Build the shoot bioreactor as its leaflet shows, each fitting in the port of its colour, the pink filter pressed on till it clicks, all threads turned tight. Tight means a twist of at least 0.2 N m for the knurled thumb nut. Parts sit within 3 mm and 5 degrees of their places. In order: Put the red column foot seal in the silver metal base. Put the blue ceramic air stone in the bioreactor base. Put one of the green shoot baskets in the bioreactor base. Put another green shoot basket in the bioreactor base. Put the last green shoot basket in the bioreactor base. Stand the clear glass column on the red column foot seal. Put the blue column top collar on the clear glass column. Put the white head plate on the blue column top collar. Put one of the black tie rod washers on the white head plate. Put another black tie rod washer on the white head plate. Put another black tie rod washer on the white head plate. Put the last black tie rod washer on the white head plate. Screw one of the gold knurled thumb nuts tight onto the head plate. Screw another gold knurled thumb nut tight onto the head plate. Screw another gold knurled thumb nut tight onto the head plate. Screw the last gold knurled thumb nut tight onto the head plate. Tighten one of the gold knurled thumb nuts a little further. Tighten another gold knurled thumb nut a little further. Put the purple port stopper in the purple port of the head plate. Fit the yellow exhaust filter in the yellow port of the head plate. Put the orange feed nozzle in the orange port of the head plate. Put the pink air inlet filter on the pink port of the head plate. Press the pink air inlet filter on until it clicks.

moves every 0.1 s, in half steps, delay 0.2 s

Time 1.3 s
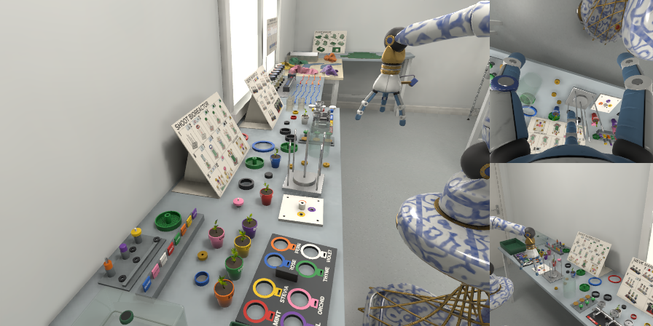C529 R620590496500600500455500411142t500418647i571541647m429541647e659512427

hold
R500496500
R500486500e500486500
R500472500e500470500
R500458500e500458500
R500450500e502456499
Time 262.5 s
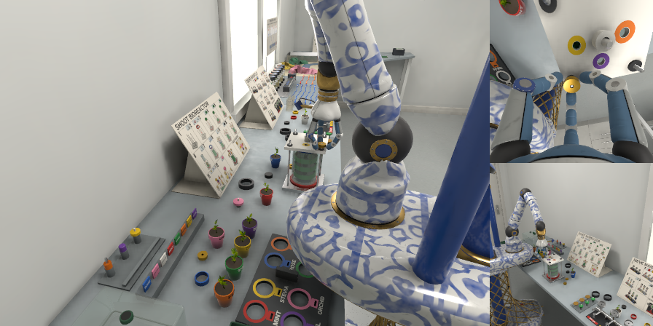C529 R561600463500600500585500553031t500476647i521512647m479512646e537485405

R500500500500382500500
R500500500501384497500
R500500500501382497500
R500500500500382500500
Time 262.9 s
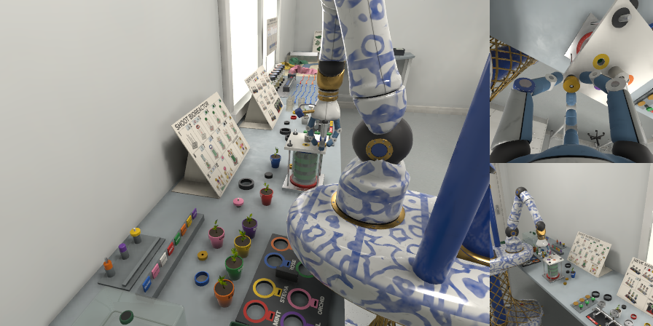C529 R560600463500600500516500599031t500476647i521512647m479512646e547482405

R500500500500382500500
R499500498499382498500
R499500498499382498500
R500500500499382498500
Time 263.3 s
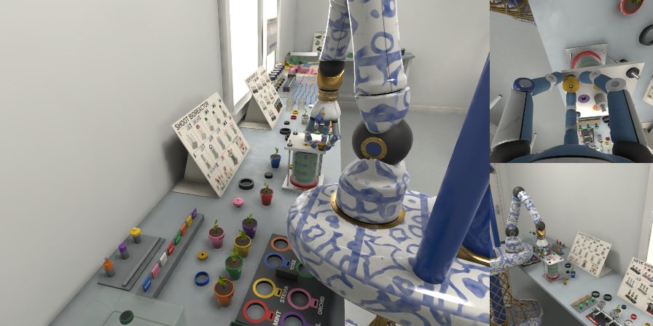C529 R560600463500600501428499570031t500476647i521512647m479512646e554480405

R500500500500384500500
R500500500500382500500
R500500500500382500500t500501500
R500500500500382500500t500505500i496498500m504498500
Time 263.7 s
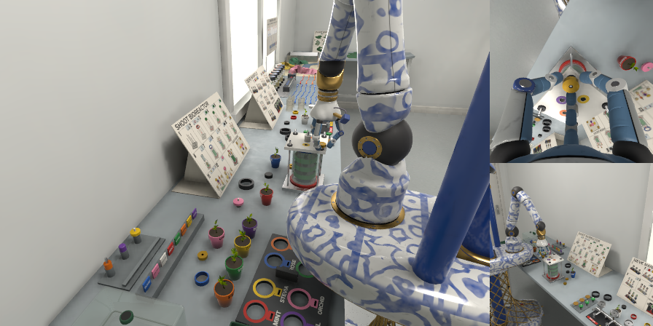C529 R560600463500600501400500493031t500476647i521512647m479512646e557480406

R500500500502384499500
R500500500502440499500t500505500i496498500m504498500
R500500500500530500500t500499500i496498500m504498500e488502499
R497500499498596501500i496497500m500501500
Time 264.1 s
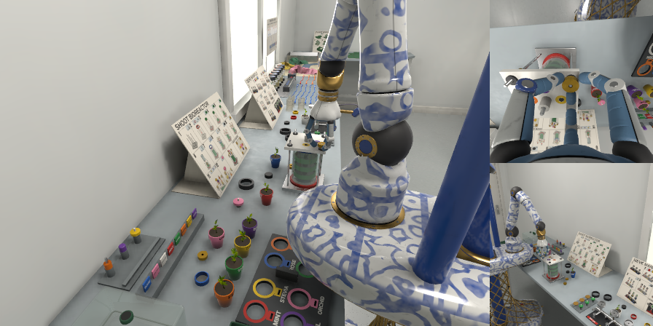C529 R560600463500600501431500428026t500479647i518510647m482510646e559480406

R497500499500618500500t500505498i496498498m503497498
R500500500500618500500t500511496i491496495m507495496
R501500502500618500500t500515494i487495493m513492493
R500498500500618500500i487494493
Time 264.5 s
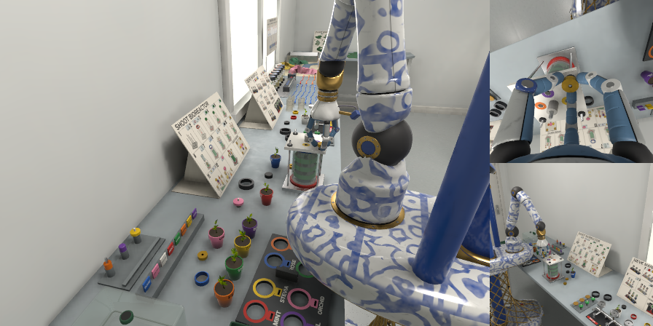C529 R560600463500600501406500466024t500478647i517508647m483510647e557480405

R500498500501618502500m513491493
R500498500501618502500t500512495
R500498500499620503500
R500498500498620501500e475504500
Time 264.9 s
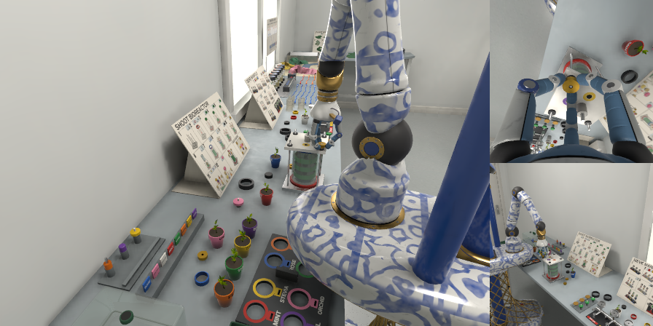C529 R560601463500600501412500548021t500481647i515509646m484510646e554480405

R500498500500618500500
R500498500500618500500
R500498500501618502500e467508498
R500498500501618502500
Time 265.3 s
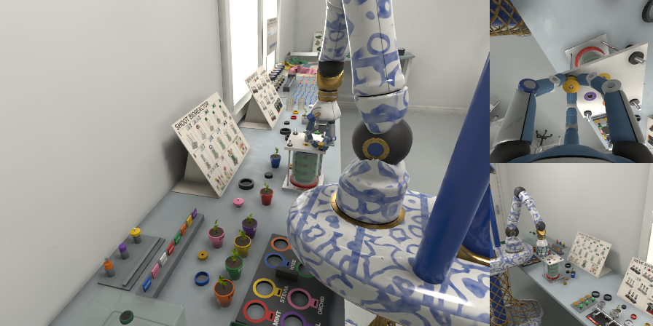C529 R560601463501600500488500599021t500482647i515509646m484510646e548482405

R500498500501618502500
R500498500500618500500e447516499
R500498500500618500500
R501498497500618500500e435528501
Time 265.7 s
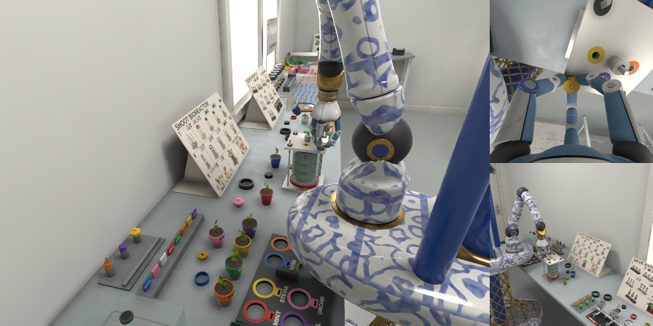C529 R560601463500600501559500581021t500482647i515510646m484510646e542483405

R501498497501616502500
R499498498501616502500
R499498498501618502500
R502500499498618501500e431550510
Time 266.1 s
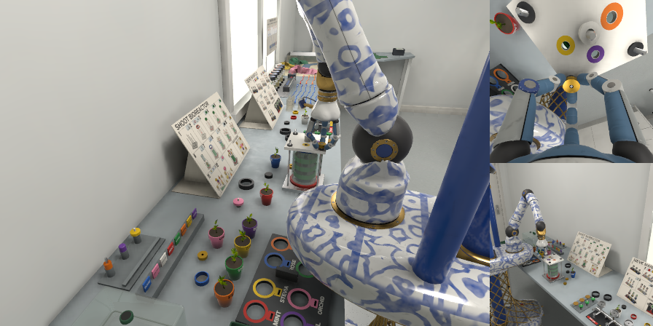C529 R561601463500600501600500499021t500482647i516510646m484511646e526491406

R501500497498618501500
R499500498500618500500
R501500497500618500500
R499500498500588500500t500511495i486493493m511490494
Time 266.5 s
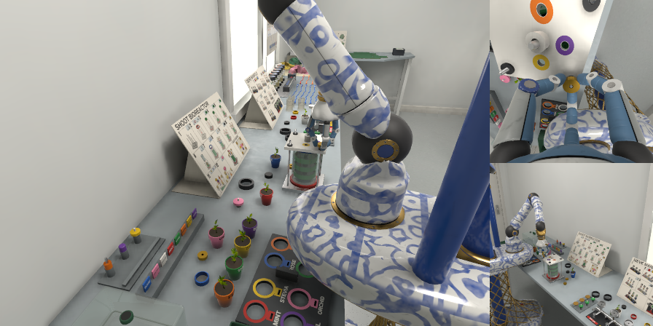C529 R561601463500600501565500424021t500482647i516509646m485510646e513501408

R499500498498542501500
hold
R500500500500500500500
hold
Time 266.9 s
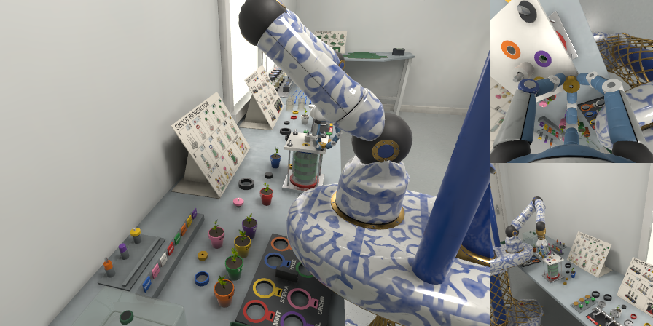C529 R561601463500600500520500402021t500481647i516509646m485510646e508506409

Rt500511495i487494493m511491494
Rt500505498i493497497m505496497
Rt500499500i501500500m501500500
Rm499500500
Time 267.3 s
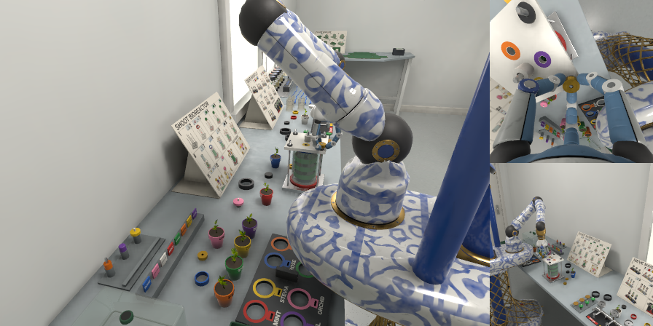C529 R561601463500600501520501402024t500480647i517510647m484511646e508506409

Rt500499500i501501500m499501500
Rt500498500i501501500m498501500
Rt500497500i502502500m497501500
Ri503502500
Ri502501500
hold
Rm499500500
R500498500500472500500
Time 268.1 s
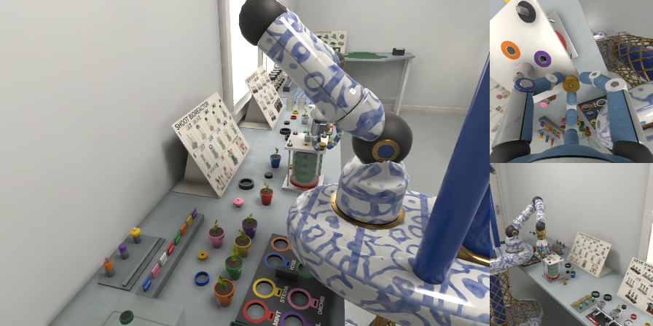C529 R561601463500600501520501402031t500476647i520512647m480512646e508506409

R500498500500426500500
R500498500500394500500
R500498500500384500500e552452490
R500498500500382500500
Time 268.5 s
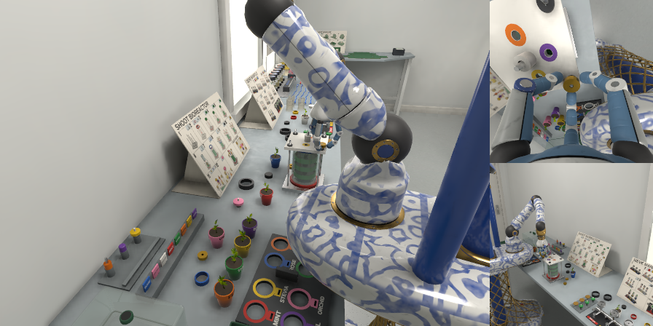C529 R561600463500600500560500420031t500476647i520512647m480512646e514500408

R500498500501382497500
R500498500502382499500
R500500500500382500500
R500500500500382500500
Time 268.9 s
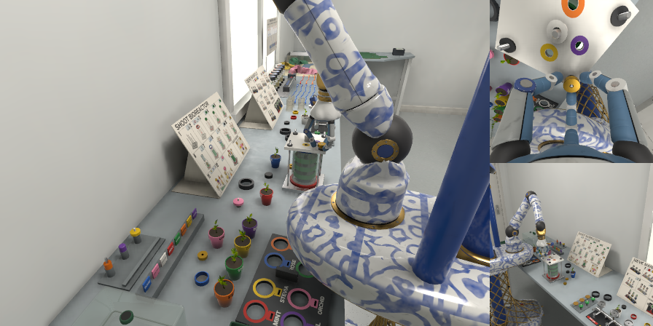C529 R561600463500600501600500493031t500476647i520512647m480512646e526490406

R501498502501382497500
R500498500501382497500
R500500500499384498500
R500500500500384500500
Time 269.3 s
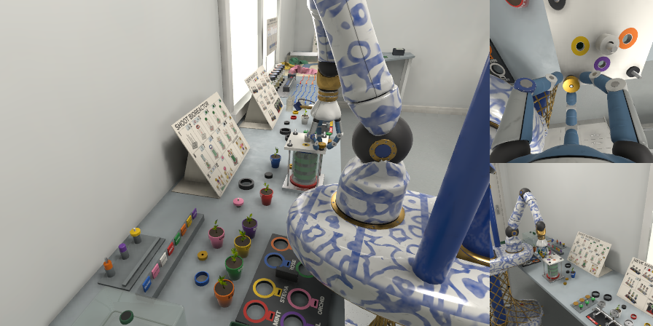C529 R561600463500600501571499570031t500476647i520512647m480512646e540484405

R500500500500382500500e537488501
R499498498499382498500
R498500501499382498500
R500500500500382500500
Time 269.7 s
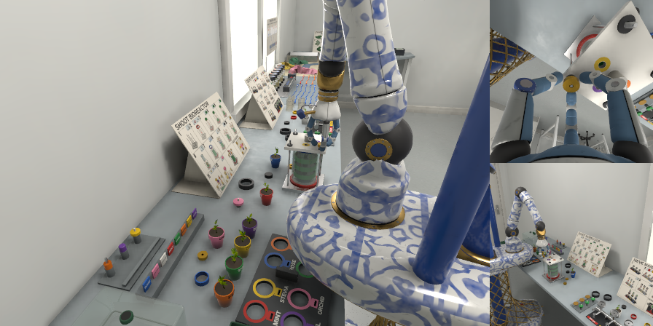C529 R560600463500600501494499600031t500476647i520512647m480512646e548481405

R500500500500382500500
R499500498499382498500
R500500500499382498500
R500500500500382500500
